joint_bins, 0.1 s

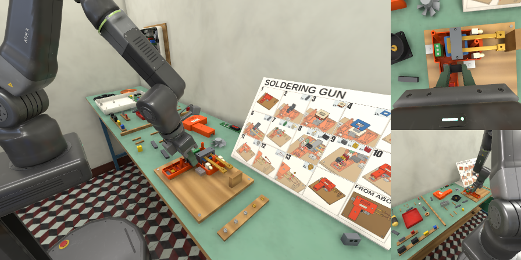R joints 39 46 96 37 24 -72, 440 -309 52, 38 0 -92, 1 -100 0, 27. Torso joints 487. Base. Camera 191 -701 402, 51 72 -47, 80 -60 -5

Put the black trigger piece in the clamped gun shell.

127 128 128 125 129 132 97 128 128 128 128
